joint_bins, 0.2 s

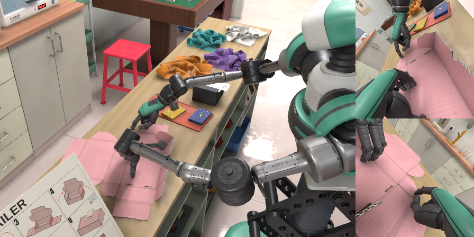R joints 44 41 -45 92 36 -60 29, 587 -196 6, 1 1 -100, 99 16 1, 0, tips 33 78 95, 28 112 121, 5 40 64, -10 38 59, -22 37 55. L joints 72 17 -71 52 95 -60 -58, 602 22 17, 2 0 -100, -18 98 -1, 65, tips 13 -8 124, 20 -87 125, 4 -88 125, -12 -90 122, -27 -92 108. Torso joints 250. Base. Camera 410 885 873, 5 -80 -59, -99 -10 5

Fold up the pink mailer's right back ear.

128 127 128 127 127 128 128 0 128 128 128 128 127 128 128 128 128 128 128 128 128 128 128 128 128 128 128 128 128 128 183 128 128 128 128 128 128 128 128 128 128 128 128 128 128 128 128 128 128 128
